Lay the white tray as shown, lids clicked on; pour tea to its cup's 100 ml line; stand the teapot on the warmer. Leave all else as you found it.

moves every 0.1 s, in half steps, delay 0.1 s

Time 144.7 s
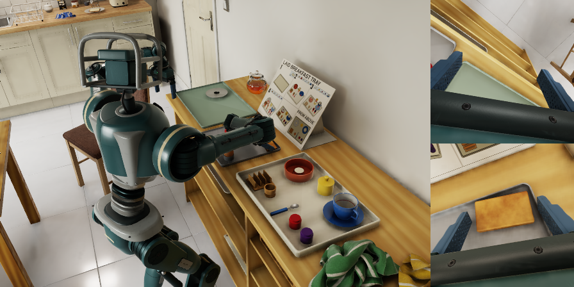C533 R545739610574564518525499403097e529675536 L428694656500600500428500569110e357660644

R500512500501502506497
hold
R500510500503500503497
hold
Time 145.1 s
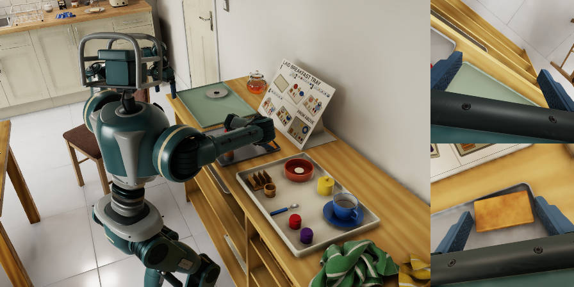C533 R545739610574565517524499403091e529675536 L428694656500600500428500569110e357660644

R500510500503500503497
hold
R500510500503500503497
hold
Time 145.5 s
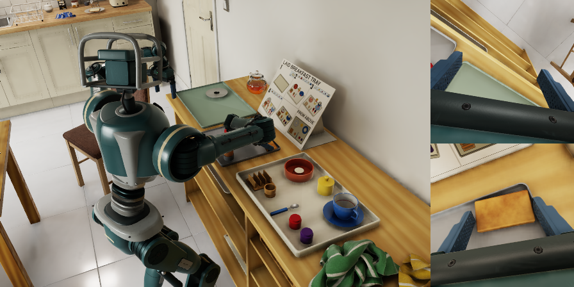C533 R545739610574565518524499403085e529675536 L428694656500600500428500569110e357660644

hold
hold
R500510502501500504497
R500510502501500504496
R499510502503498503508
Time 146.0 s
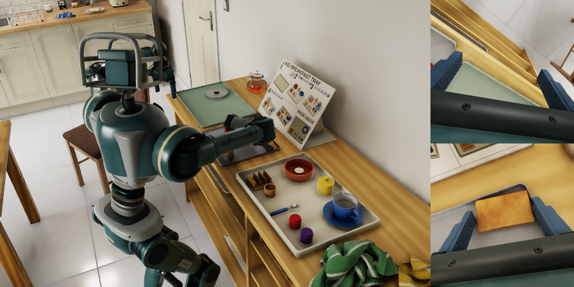C533 R546739610574565517524499403082e529675536 L428694656500600500428500569110e357660644

hold
hold
hold
hold
R500494502
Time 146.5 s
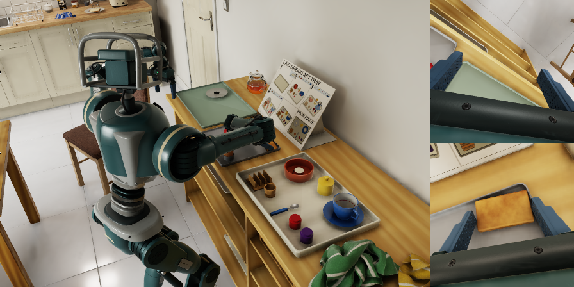C533 R545739610574564518524499403082e529675536 L428694656500600500428500569110e357660644

R499478494502500508500
R494456462493500520500
R488442427484498535500
R486442405481496546500e545448408 Le500500500
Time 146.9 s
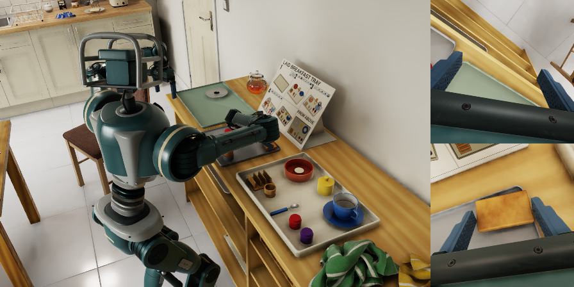C533 R545735607569570517525499403082e532672532 L429694656500600500428500569110e357660644

R482448397480496552500
R479456394481496554500
R478464390481496556500
R477474386482496558500
